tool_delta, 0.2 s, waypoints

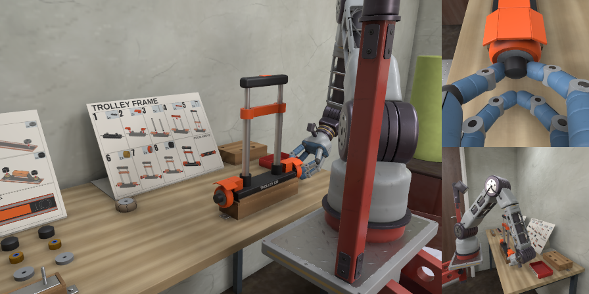R 251 379 1006, -58 62 -52, -66 0 75, 18, tips 18 -16 146, 18 18 146, -18 7 146, -18 -4 146. Base. Camera 426, 0 28 96, 100 0 0

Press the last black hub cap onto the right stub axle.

R506500507500500500485t500510496i500485495m500485493r500517491 B500500500
